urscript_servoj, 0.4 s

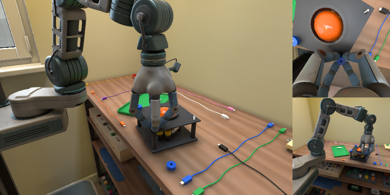R joints 33 37 16 98 0 66 53, 336 -449 99, 0 0 -100, -53 -85 0, 18, tips 0 -18 156, 18 0 157, 0 19 156, -19 0 156. Torso joints 573. Base. Camera 95 -787 345, 50 78 -38, 83 -55 -3
servoj([0.5704, 0.6376, 0.2865, 1.7098, -0.0002, 1.1460, 0.9245])
rq_move(227)
set_thumb([0.000, -0.018, 0.156])
set_index([0.018, 0.000, 0.157])
set_middle([0.000, 0.019, 0.156])
set_ring([-0.019, 0.000, 0.156])
set_torso([0.573])
set_base([0.000, 0.000, 0.0000])

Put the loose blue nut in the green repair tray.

servoj([0.6720, 0.4982, 0.2522, 1.7537, -0.0014, 1.1376, 0.0411])
rq_move(250)
set_thumb([0.000, -0.007, 0.151])
set_index([0.001, 0.000, 0.147])
set_middle([0.000, 0.003, 0.148])
set_ring([-0.004, 0.000, 0.148])
set_base([0.000, 0.000, -0.0001])
